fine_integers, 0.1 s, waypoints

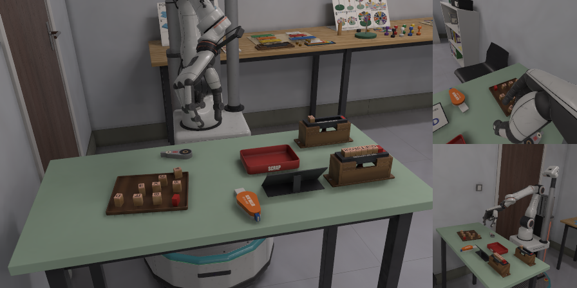R 511 1 167, 33 21 -92, 57 -82 2, 25, tips 21 34 176, 21 99 178, 9 61 105, -14 57 94, -30 55 84. Camera 1561 -75 610, -89 8 -45, 11 99 -5
51148,77,16734,-28471,-9036,-5865,2494,2135,3414,17628,2145,9933,17777,907,6143,10496,-1371,5670,9354,-2995,5537,8440

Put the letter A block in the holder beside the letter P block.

52751,-4859,15458,-29406,-7037,-6148,2518,2202,3364,17618,2129,9851,17771,894,6150,10515,-1376,5668,9343,-3048,5564,8420
